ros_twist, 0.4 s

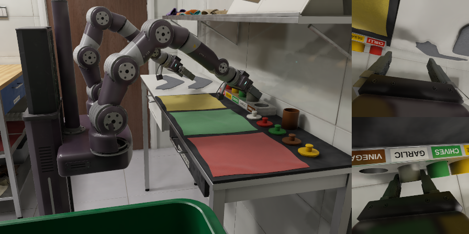R 655 -67 910, 81 17 -56, -20 98 0, 51. L 483 282 934, 80 17 -58, -21 98 0, 94. Base. Camera 1 -1149 1208, 27 91 -31, 96 -29 0

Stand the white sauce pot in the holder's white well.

right_twist: {linear: {x: 0.000, y: -0.003, z: 0.000}, angular: {x: 0.00, y: 0.00, z: 0.00}}
right_gripper: {position: 0.066}
left_twist: {linear: {x: 0.001, y: 0.000, z: 0.000}, angular: {x: 0.00, y: 0.00, z: 0.00}}
left_gripper: {position: 0.094}
cmd_vel: {linear: {x: 0.000, y: 0.000}, angular: {z: 0.000}}
